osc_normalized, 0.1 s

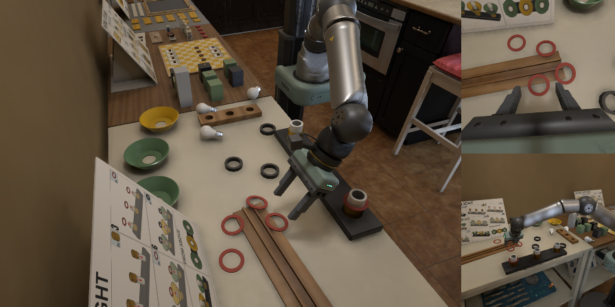R 658 -420 888, 2 -55 -84, -100 0 -2, 65. Base. Camera 1051 -658 1424, -73 21 -65, 30 95 -3

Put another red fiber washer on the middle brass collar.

[0.005, -0.009, 0.006, -0.016, -0.023, -0.139, -0.17, 0.000, 0.000, 0.000]
